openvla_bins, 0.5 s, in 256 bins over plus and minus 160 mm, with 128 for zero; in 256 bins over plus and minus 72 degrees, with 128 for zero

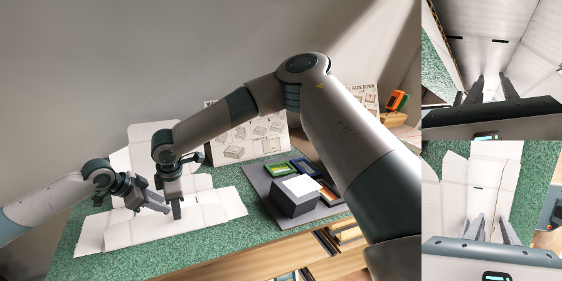R -112 220 625, -2 79 61, 26 59 -76, 47. L -165 226 683, 51 53 68, -50 -46 73, 45. Base. Camera 574, 0 -85 -53

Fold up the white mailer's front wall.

128 128 128 128 128 128 92 128 128 128 128 128 128 89 128 128 128
